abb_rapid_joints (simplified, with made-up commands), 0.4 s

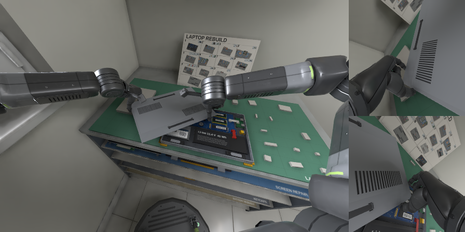R joints 125 46 -124 120 65 -88 102, 477 -269 54, -10 -19 -98, 85 -52 2, 40, tips 14 10 125, 14 84 125, 6 45 63, -10 42 56, -22 42 51. L joints 114 29 -113 96 66 -51 45, 595 82 56, 13 18 -97, -85 53 -2, 43, tips 15 -7 124, 14 -84 125, 6 -45 63, -10 -43 56, -22 -41 51. Torso joints 212. Base. Head -11 41. Camera 141 -16 455, 65 -15 -75, -20 -98 3
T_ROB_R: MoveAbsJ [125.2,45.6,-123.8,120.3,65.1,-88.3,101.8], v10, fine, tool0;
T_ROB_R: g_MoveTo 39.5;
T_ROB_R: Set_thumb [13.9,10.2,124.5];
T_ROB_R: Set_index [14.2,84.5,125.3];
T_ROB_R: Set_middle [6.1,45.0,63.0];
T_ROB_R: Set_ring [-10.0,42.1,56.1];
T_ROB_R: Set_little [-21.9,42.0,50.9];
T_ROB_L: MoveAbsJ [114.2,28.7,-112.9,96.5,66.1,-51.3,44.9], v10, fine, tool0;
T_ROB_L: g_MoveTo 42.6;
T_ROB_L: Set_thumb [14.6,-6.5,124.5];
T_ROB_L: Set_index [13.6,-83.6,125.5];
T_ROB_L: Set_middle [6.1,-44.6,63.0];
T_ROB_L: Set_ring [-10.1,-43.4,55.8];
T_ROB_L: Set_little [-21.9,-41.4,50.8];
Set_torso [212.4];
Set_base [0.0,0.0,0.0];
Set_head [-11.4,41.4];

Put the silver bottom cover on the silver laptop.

T_ROB_R: MoveAbsJ [125.0,45.2,-123.7,119.7,65.2,-88.0,101.7], v400, fine, tool0;
T_ROB_R: g_MoveTo 24.4;
T_ROB_R: Set_thumb [18.9,18.2,124.5];
T_ROB_R: Set_index [15.8,75.0,125.1];
T_ROB_R: Set_middle [6.1,45.0,63.1];
T_ROB_R: Set_ring [-10.0,43.1,56.1];
T_ROB_R: Set_little [-21.6,42.0,50.7];
T_ROB_L: MoveAbsJ [113.9,28.3,-112.8,96.1,65.9,-51.2,45.2], v400, fine, tool0;
T_ROB_L: g_MoveTo 28.0;
T_ROB_L: Set_thumb [20.1,-16.2,124.5];
T_ROB_L: Set_index [14.6,-76.9,125.5];
T_ROB_L: Set_middle [6.1,-44.6,62.9];
T_ROB_L: Set_ring [-10.2,-43.6,55.6];
T_ROB_L: Set_little [-21.5,-41.4,50.8];
Set_base [-50.7,-5.0,-11.1];
